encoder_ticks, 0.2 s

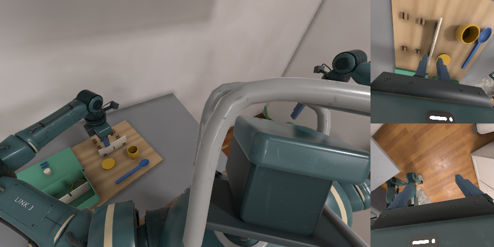R joints 13 120 0 104 122 -96 12, 330 -454 276, 0 0 -100, 0 -100 0, 110. L joints 99 57 -99 99 95 -88 -18, 469 295 97, -1 0 -100, -86 -51 1, 24. Torso joints 253. Base. Camera -34 143 725, 64 -22 -74, -24 -97 9
2192,3414,2048,3226,3435,959,2182,110,3179,2697,918,3176,3129,1044,1848,24,253,0,0,2048

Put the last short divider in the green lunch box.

2193,3414,2048,3226,3435,959,2182,110,3171,2688,917,3170,3120,1054,1835,24,253,0,0,2048
